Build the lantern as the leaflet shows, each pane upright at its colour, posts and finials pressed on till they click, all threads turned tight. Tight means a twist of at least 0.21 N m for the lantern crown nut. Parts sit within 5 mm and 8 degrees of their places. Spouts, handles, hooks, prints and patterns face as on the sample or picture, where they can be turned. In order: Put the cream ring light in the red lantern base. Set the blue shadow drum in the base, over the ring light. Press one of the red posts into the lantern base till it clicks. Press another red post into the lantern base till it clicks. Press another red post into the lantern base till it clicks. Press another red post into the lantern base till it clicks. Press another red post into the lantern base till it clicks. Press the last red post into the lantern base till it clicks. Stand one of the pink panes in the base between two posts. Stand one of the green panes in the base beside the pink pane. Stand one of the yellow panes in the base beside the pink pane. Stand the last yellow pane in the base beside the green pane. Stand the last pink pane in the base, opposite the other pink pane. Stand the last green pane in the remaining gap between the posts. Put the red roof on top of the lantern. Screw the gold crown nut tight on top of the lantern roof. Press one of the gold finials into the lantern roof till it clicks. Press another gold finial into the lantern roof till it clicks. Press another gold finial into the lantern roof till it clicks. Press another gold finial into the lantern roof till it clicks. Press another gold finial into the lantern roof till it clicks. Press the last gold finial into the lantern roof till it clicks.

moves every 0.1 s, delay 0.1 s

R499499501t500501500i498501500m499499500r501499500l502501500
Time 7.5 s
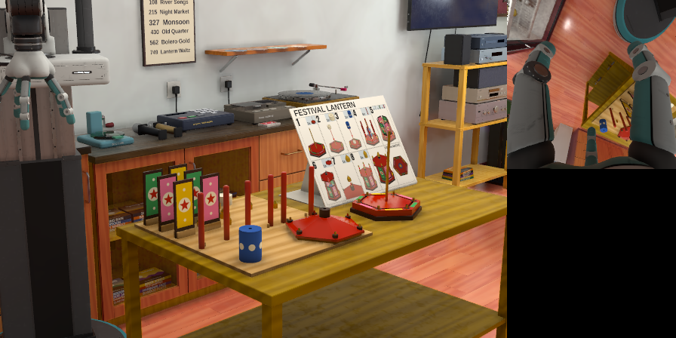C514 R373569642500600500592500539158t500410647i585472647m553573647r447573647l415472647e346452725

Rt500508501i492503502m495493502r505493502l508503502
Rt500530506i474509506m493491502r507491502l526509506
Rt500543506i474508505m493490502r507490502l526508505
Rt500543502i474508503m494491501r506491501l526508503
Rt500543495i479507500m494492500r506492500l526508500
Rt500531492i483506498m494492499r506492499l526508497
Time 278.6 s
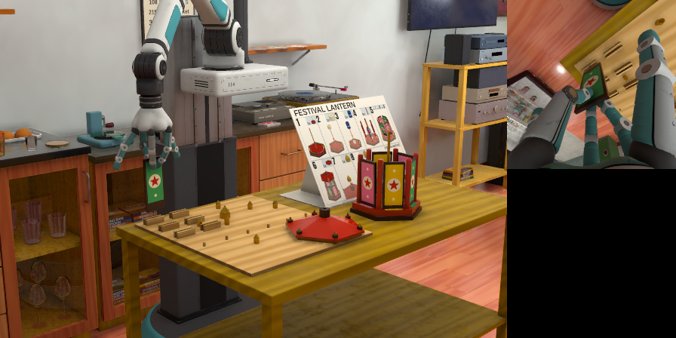C514 R432606703500600500567500426002t500490647i599468640m506507647r495506649l409470644e452482783

R535464512500497500500
R542470515500496500500i500500499m491490492r511484488
R546476516500495500500
R548480517500495499500i501500499
R549484517501496499500i496501502
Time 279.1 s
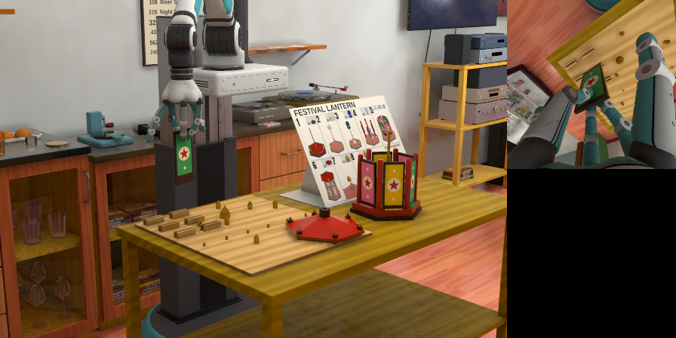C514 R455590711500600499573499432002t500490647i597469641m506507647r494506649l411471645e464468794

R549487517501496500500i494502503r512484488
R550489518500495500500
R551491518500495499500i496501502m491491493
R551492518500496499500t500516490m491489491r511484488
R550494517500496499500
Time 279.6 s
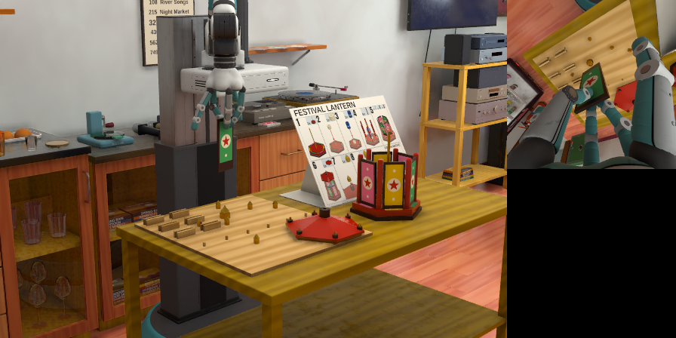C514 R483585720500600500579500438002t500490647i590471645m506507647r495506648l411471645e475462802

R550496517500496499500
R550497517500496499500
R550498518500495499500
R550500518500495499500
R551501517500496499500
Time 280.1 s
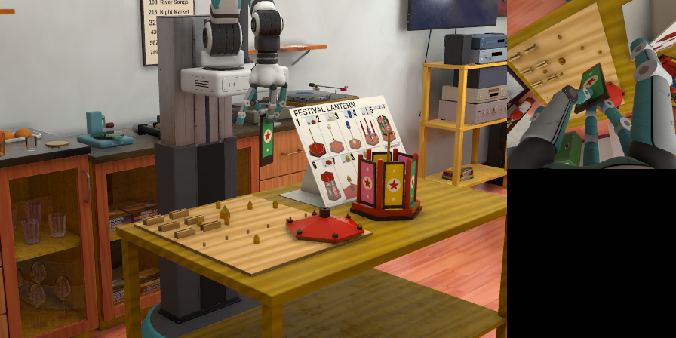C514 R511584729500600499584499445002t500490647i589471645m506507646r495506648l411471645e485460807

R551503517500496499500
R550505517500496499500
R549507517500496499500
R549509517500496499500
R549511516500496499500
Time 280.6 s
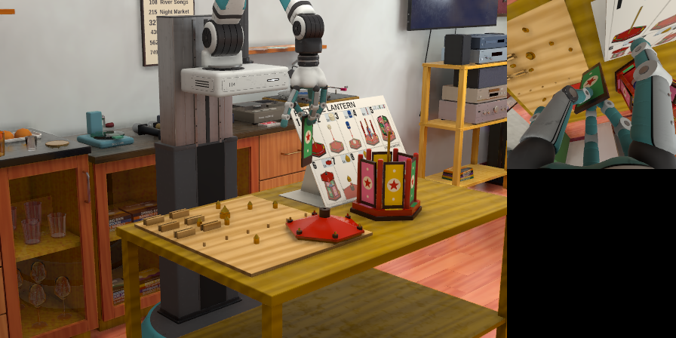C514 R540588739501600499587499452002t500490647i589471645m506507646r495506648l411471645e496463808

R547515516500496500500r511483488
R545518516500497500500
R541522514500498499500
R534524512500498499500
R523524509
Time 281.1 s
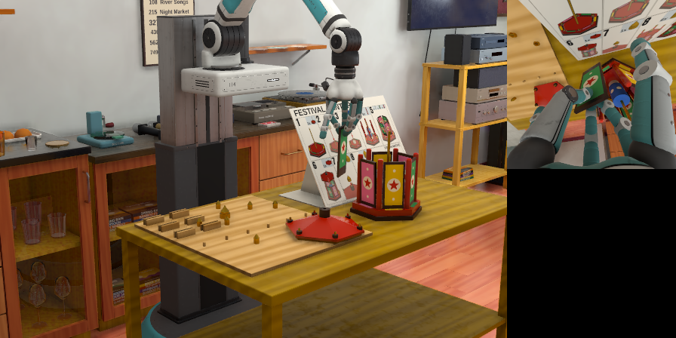C514 R564599747500600499590499456002t500490647i589471645m506506646r495506649l411471645e511472806

R514521505
R507517502
R502513501t501515491r510483487
R500508501
R499504500500500499500
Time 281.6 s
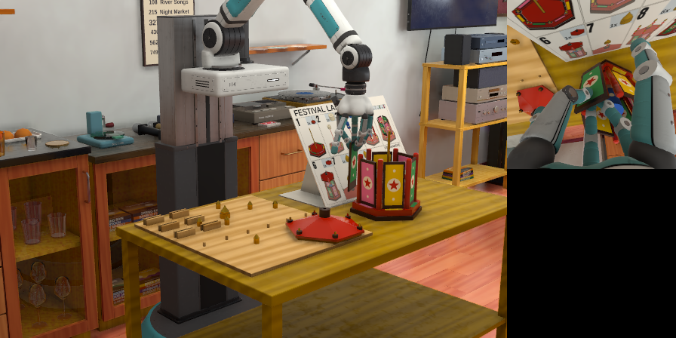C514 R569608748501600499590499457002t500490647i589471645m506506646r495506648l411471645e516477803

hold
hold
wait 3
R498499500
R497499499
hold
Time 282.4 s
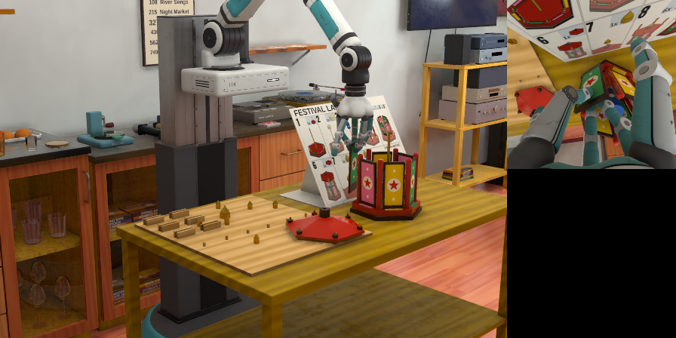C514 R569609748501600499590499457002t500490647i589471645m506506646r495506648l411471645e515477803

hold
hold
R501500500499499500500t501519488i501500499m489487490r512479484l499500499
R503500498498498500500t501530476i503499498m483479480r519471473l497499498
R506500497498498500500t501537467i502499499m479473472r523467464l498499499
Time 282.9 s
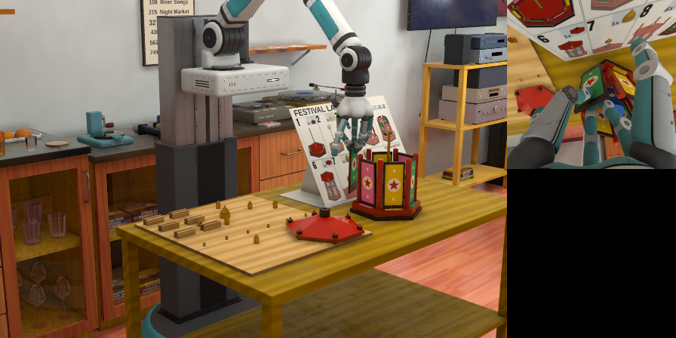C514 R569609747501600498591498458001t500490647i590471645m506506646r495505648l410471645e516477803

R509500495498499500500i501500500r523467463l499500500
R510501494t501536467i499500501l501500501
R510502495t501536467i498501501l502501501
R507503496t501536467r522466463
R505503497
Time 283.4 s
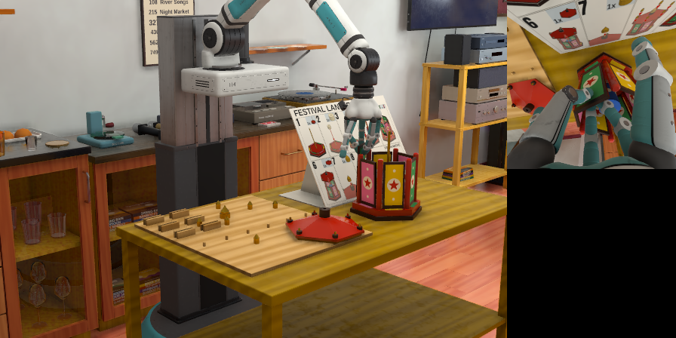C514 R575611745501600496591498459000t500491646i590471645m505506646r495505648l410471645e519481802

R503502498
R501502499
hold
hold
hold
R499500500500499500500
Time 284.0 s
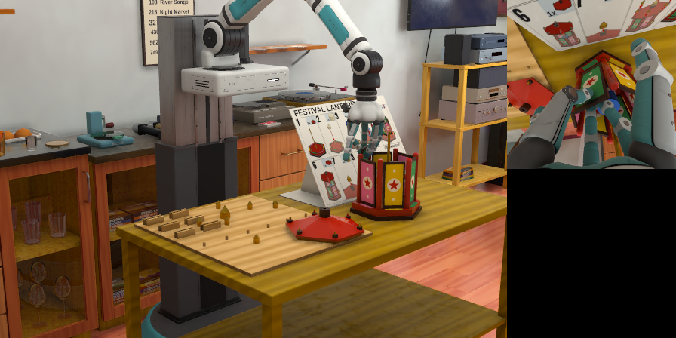C514 R576612744501600496591498459000t500491646i590471645m505506646r495505648l410471645e520483801

R500502499
R500503499
R499504500
R499506501
R499508501
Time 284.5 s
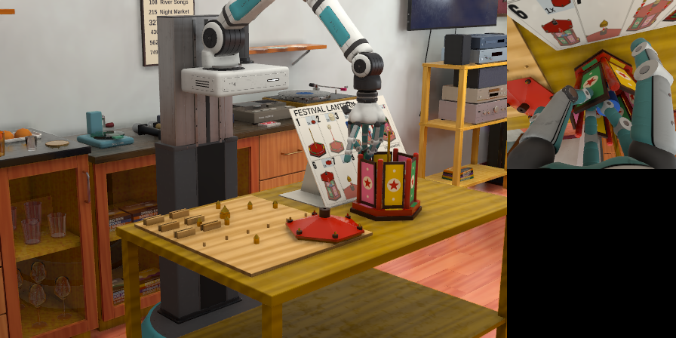C514 R577614744501600496591498460000t500491646i590471645m505506646r495505648l410471645e521484800

R498508500
R498506500
hold
R499500500
Rt500536468i499500500r522466462l501500500
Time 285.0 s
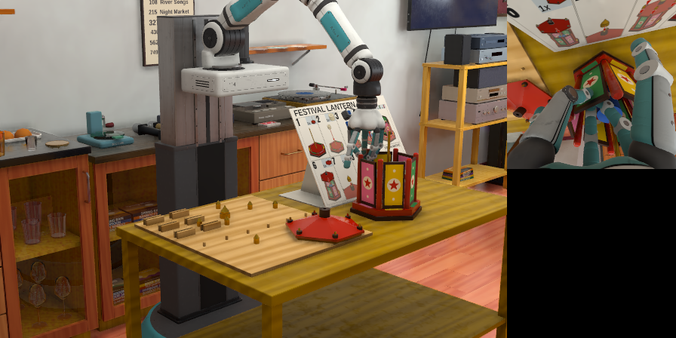C514 R577617744501600496591498460000t500491646i589471645m505506646r495505648l411471645e522486799

hold
Rt500529478m485479480r518472473
Rt500511494i501500500m494492495r507489493l499500500
R498500500t500499500m500501500r500500499
Rr500501499
Rt500500499m500500499r500501499
R499500500t500500499m500500499r500500499
Rt500498499m501502499r499501499
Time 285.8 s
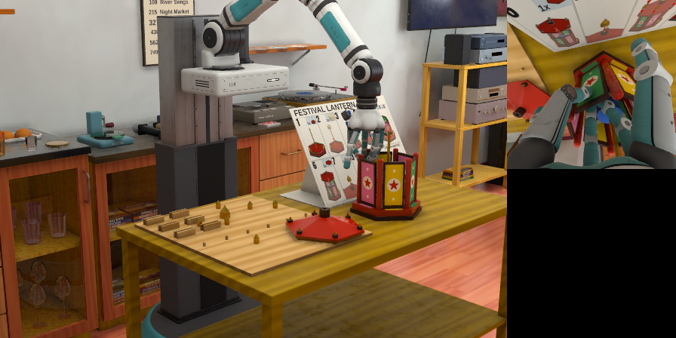C514 R577618744501600496591498460006t500488647i590471645m507508647r493508648l410471645e522486799

Rt500494499i507497496m503505500r496506499l493497496
Rt500489499i513496492m505508500r495509499l487496492
Rt500488500i516495490m506510500r494511499l487496492
Rt500489501i513496491m507510501r493511500l487496491
Rt500490501i510496492m507510501r493510500l489496491
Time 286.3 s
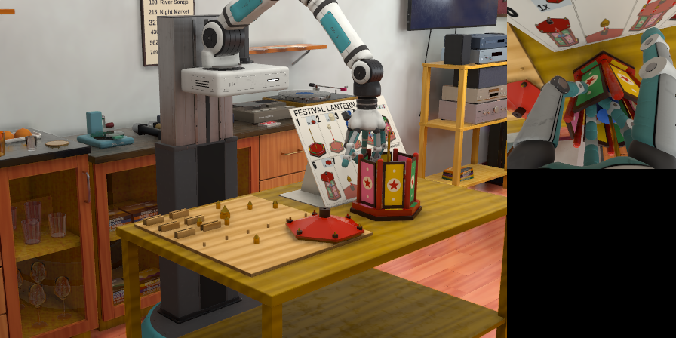C514 R577618744501600496591498460030t500475646i605466636m513518646r487518646l397467637e522486799

Rt500490500i507497494m507510500r493510500l491497493
Rt500489500m507510500r493510500l494498495
Rt500493500i503499497
Rt500497500
hold
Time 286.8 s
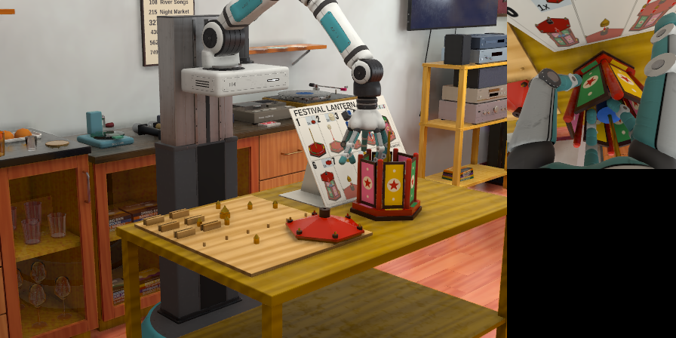C514 R577618744501600496591498460059t500462647i612463629m522530647r478530646l388464630e522486799

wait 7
R498497500
R498493500
R499488500
R499481501
R498476501
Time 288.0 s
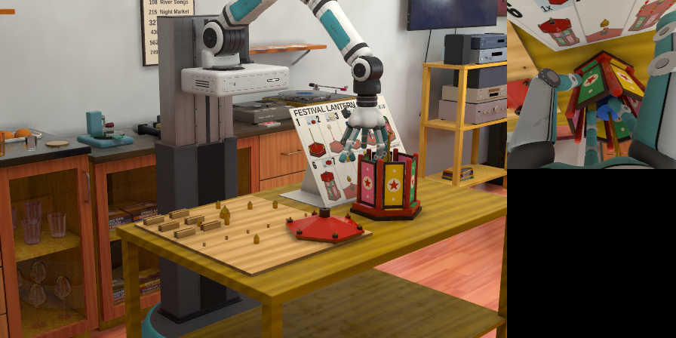C514 R577614744501600496591498460060t500462647i612463629m522530647r478531647l388464630e521483801

R498478500
R499483500
R499490500
hold
hold
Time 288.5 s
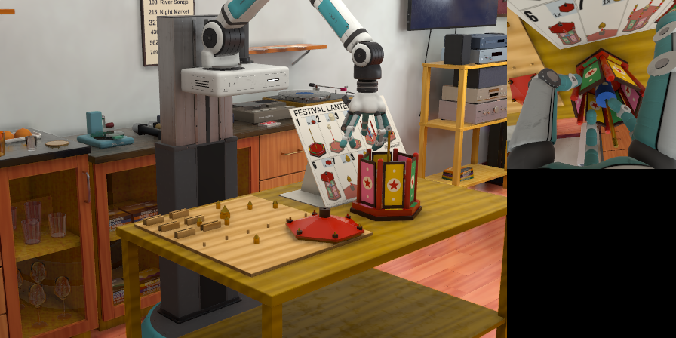C514 R577605744501600496591498460060t500462647i612463629m522530647r478531647l388464630e519480803

hold
Rt500497501i499501501m502503501r498502501l501500500
Rt500485504i493503507m509513504r491512504l507502506
Rt500467504i483506513m520527504r480527504l516505511
Rt500459501i477507516m526536500r474536500l521507513
Rt500465496i479507512m522530496r478531496l518506509
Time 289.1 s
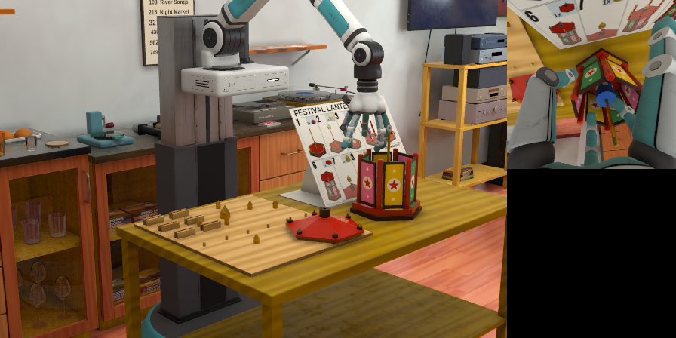C514 R577605744501600496591498460105t500439651i602467638m535548651r465548651l401468640e519480803

Rt500479495i487504506m513518495r487518495
hold
hold
hold
hold
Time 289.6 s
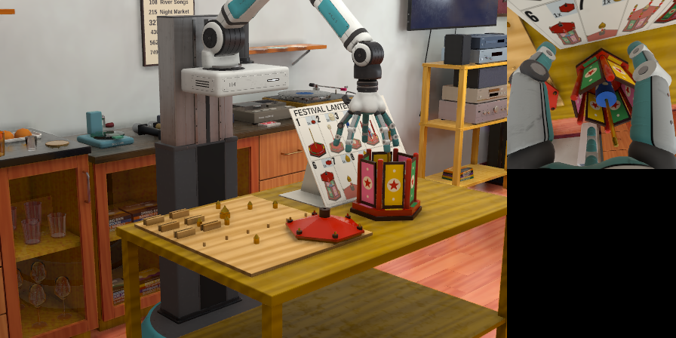C514 R577605744501600496591498460158t500410646i585472647m553572647r447572647l415472647e519480803

R498492500t500508500i497501500m498497500r502497500l503501500
R496484499t500512500i493502500m496494500r504494500l507502500
R490476496t500513500i491503500m494492500r506492500l509503500
R483471492t500509500i490503500m494492500r506492500l510503500
R473473485501500500500t500506500i490503500m494492500r506492500l510503500
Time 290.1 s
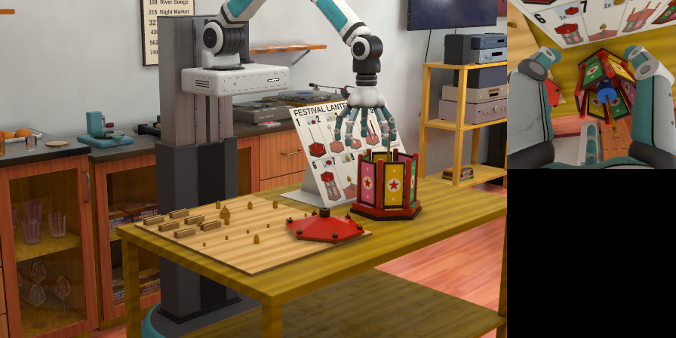C514 R574598743501600496591497460143t500423646i577475647m547565647r452565647l423475647e514475805

R466480476t500504500i490503500m494492500r506492500l510503500
R465491467t500504500i490503500m493491500r507491500l510503500
R468501462501501501500t500504500i489504500m493491500r507491500l511504500
R473510459t500506500i489504500m493491500r507491500l511504500
R478515457t500507500i489504500m494491500r507491500l511504500
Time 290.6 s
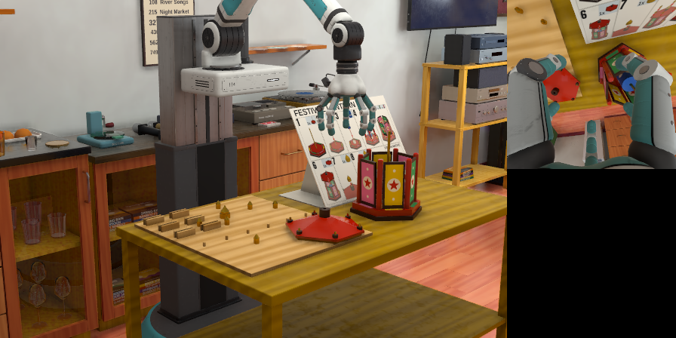C514 R557592726500600498591499459116t500431647i561480647m538552647r462552647l439480647e507477796

R482519457500500500500t500508500i489503500m494491500r507491500l511503500
R484521458500501500500t500508500i489503500m493491500r507490500l511503500
R486525459500501500500t500509500i489503500m493490500r507490500l511504500
R487528461t500509500i489504500m493490500r507490500l511504500
R487531464500500500500t500509500i489504500m493490500r507490500l511504500
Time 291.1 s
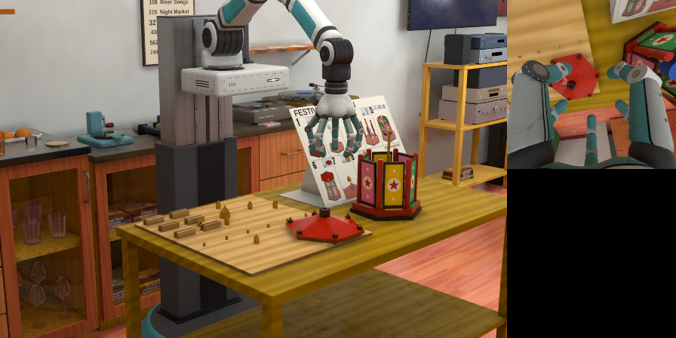C514 R549605702500600500591500458085t500443647i545485647m528539647r472538647l455485647e506496781

R487532467t500510500i495502500m497495500r503495500l505502500
R488533473t500511500i495502500m497496500r503496500l505502500
R490531480t500511500i496501500m498497500r502497500l503501500
R492526488t500503499i493502498m496494498r504495498l507502498
R495521493t500516495i475508490m485479490r515479490l525508490
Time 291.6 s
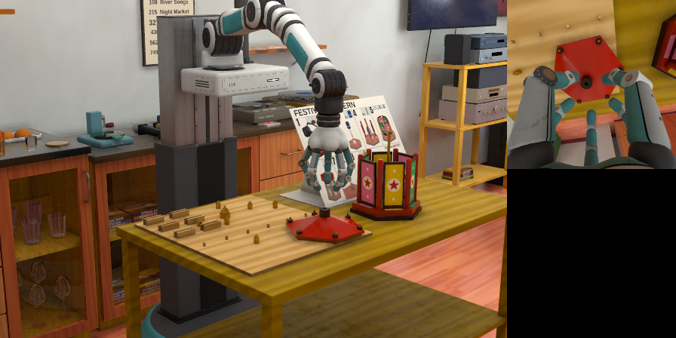C514 R543623687500600500591500458061t500459647i536488647m522530647r478530647l464489647e505518771

R498516497t500502500i500501500m499500500r500501500l501500500
R499512499500501500500t500500501i504499502m502504502r498503502l496499502
R499506500t500496502i512496504m507511504r492510504l488496504
R499503501
R499501501r498503501
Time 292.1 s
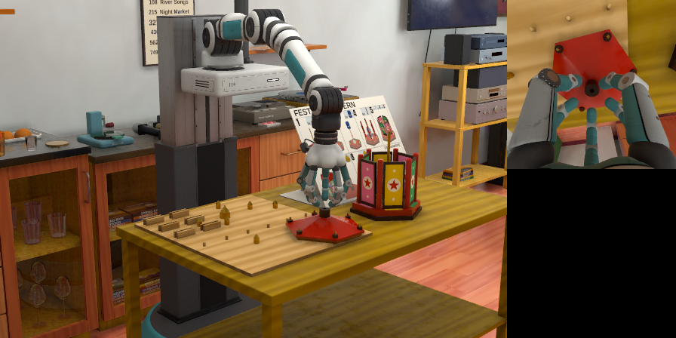C514 R542630685500600500591500458054t500463646i532490646m520528646r480528646l468490646e505524770

R499500501
hold
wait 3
R500499502
hold
hold
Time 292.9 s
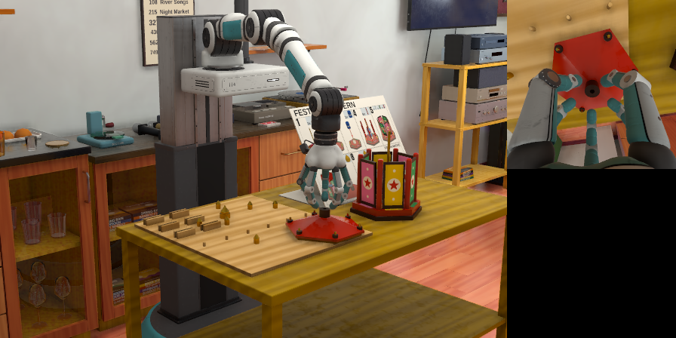C514 R542631685500600500591500458057t500463646i534489646m521530646r479530647l466489646e505524770

R500498501
hold
R500500501t500501500i499500500m500499500r501498499l501500500
R499505501t500504500i496501500m498496500r503495499l504501500
R499510501r503496500
R499512501t500504500i496501500m497496500r503497500l504501500
R500512501t500504500i496501500m497496500r502497500l504501500
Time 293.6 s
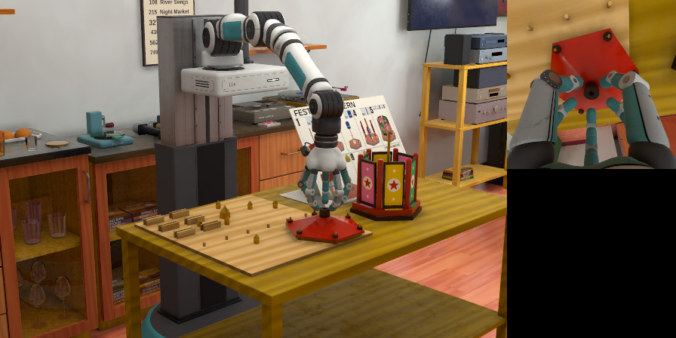C514 R542634685500600500591500458050t500467646i531490646m520527646r481526646l469490646e505528770

R500510501t500504500i496501500r503496500l504501500
R499506501t500504500i496502500m497496500l504501500
R499502501t500504500i496502500m497496500r503496500l504502500
Rt500504500i496502500m497496500r503496500l504502500
Rt500504500i496501500m497496500r503496500l504502500
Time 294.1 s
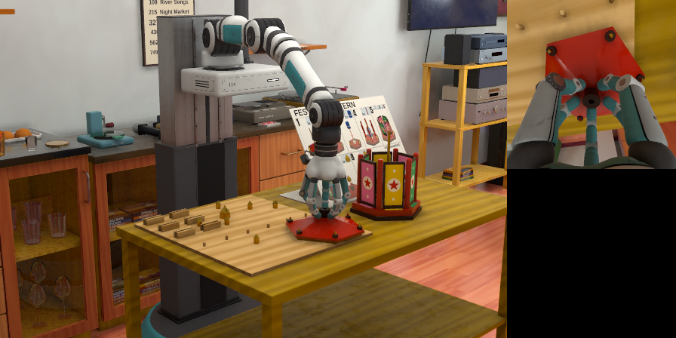C514 R542638685500600500591500458037t500473646i526492646m516521647r485521646l474492646e505531770

Rt500504500i495501500m497496500r503496500l505501500
Rt500504500i495501500m497496500r503496500l505501500
Rt500504500i495501500m497496500r503496500l505501500
Rt500504500i495502500m497496500r503496500l505502500
Rt500504501i495502500m500500499r503496500l505502500
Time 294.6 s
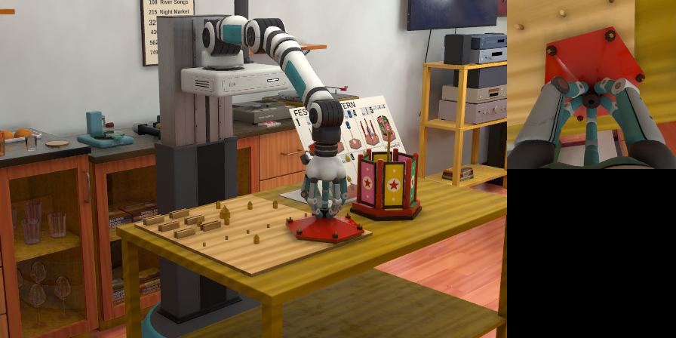C514 R542638685500600500591500458025t500479646i520493647m512517647r489516647l480493647e505530770

Rt500504498i493502496m495494496r504494496l507502496
Rt500513492i481506487m487482487r512483487l519506487
Rt500521486i470509478m481473478r518474477l530510478
Rt500523485i468510476m480472476r519473475l531511476
hold
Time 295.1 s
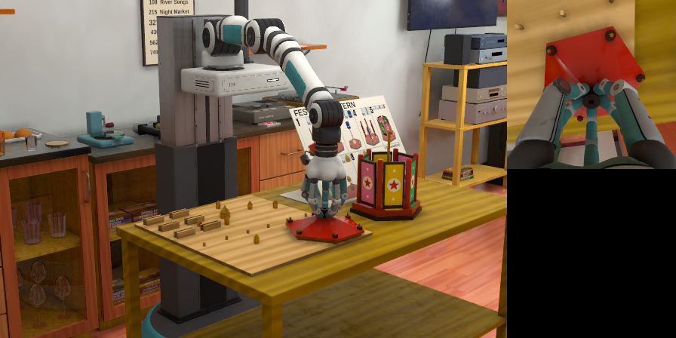C514 R542638685500600500591500458020t500481645i518494646m510515646r490514646l483493646e505531770

Rr518474477l530512477
Rm482472477
hold
R499496501
R499492501
R499488501
R500480501
R501470502
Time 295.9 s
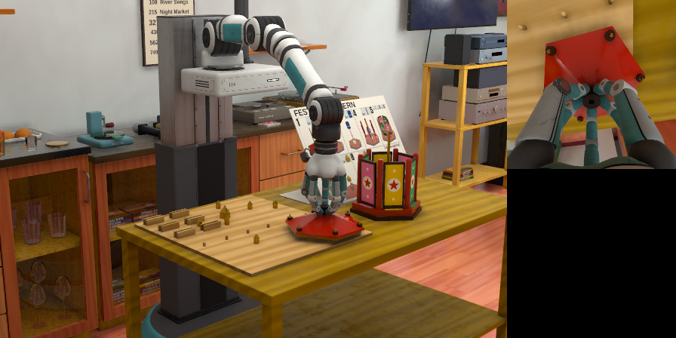C514 R542635686500600500591500458020t500481645i518494646m510515646r491514646l483494646e505526770

R504460506500498500500
R508453510500497500500i468510476m483472477l529513477
R513450515500496500500
R516452520500495500500
R520455523500495500500
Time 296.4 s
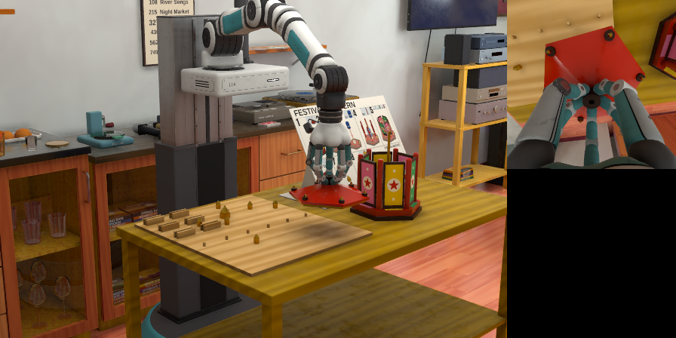C514 R547612690500600500593500462020t500481645i518494646m510515646r491514646l483494645e506505776

R523457525501494500500
R525459527501493500500
R526462528500493500500
R527464530500493500500
R528466532501493500500
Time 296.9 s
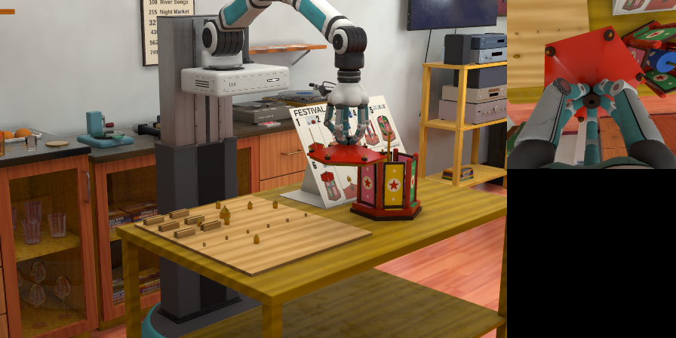C514 R561590705500600499597500474020t500481645i518494646m510515646r491514646l483494645e510489787

R529469533501493500500m484471477r517473477
R531472533500493500500
R532475534500492500500
R532479535500492500500
R531486535500493500500
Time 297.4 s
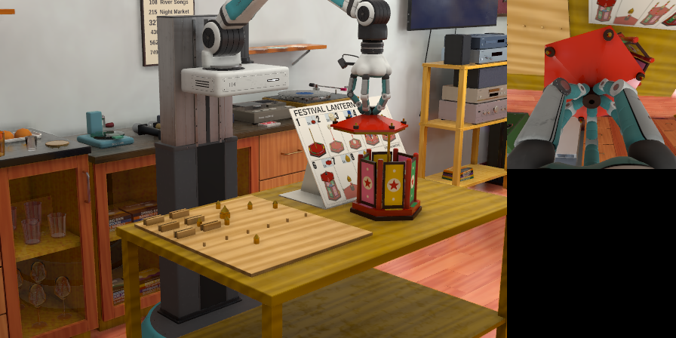C514 R578575723500600500599500488020t500481645i518494646m511515646r491514646l483494645e515481799

R529494532501494500500
R522503524501496500500
R514511516
R507513509500499499500
R502511503
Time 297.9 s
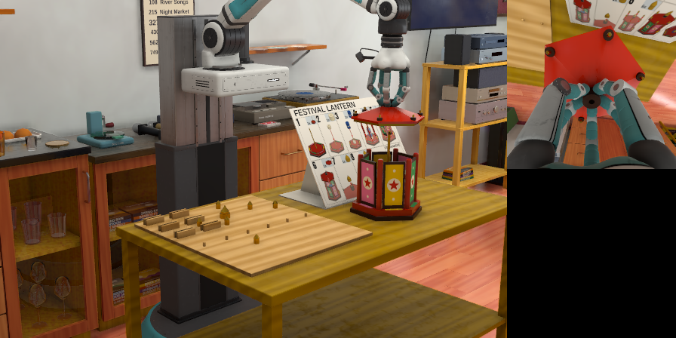C514 R591576737499600500600501496020t500481645i518494646m511515646r491514646l483494645e521481803

R499507501i468511475r516473477l529512478
R498504501
R498501501
hold
hold
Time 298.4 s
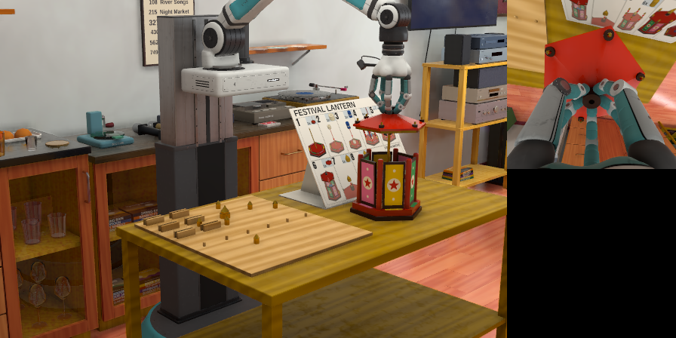C514 R592579737500600500600500496020t500481645i518494646m511515646r491514646l483494645e521482803

hold
hold
R497499499
hold
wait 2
R499502500501502500500
